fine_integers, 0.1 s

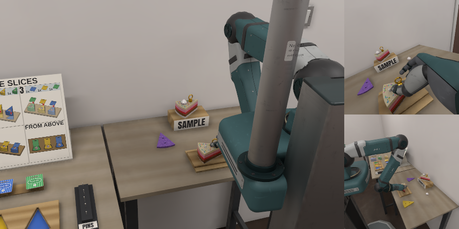R 401 102 80, 52 67 -53, 79 -61 0, 23, tips 15 20 124, 15 74 126, 6 43 74. Base. Camera -562 445 785, 84 -16 -51, -17 -98 2
40145,10235,8042,-21798,-10673,-12018,2341,1488,2027,12409,1498,7394,12564,622,4342,7387,0,0,0

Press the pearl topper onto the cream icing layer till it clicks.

40244,10203,9608,-21852,-10692,-11994,2349,1485,1987,12446,1526,7403,12555,618,4355,7413,3,0,-3
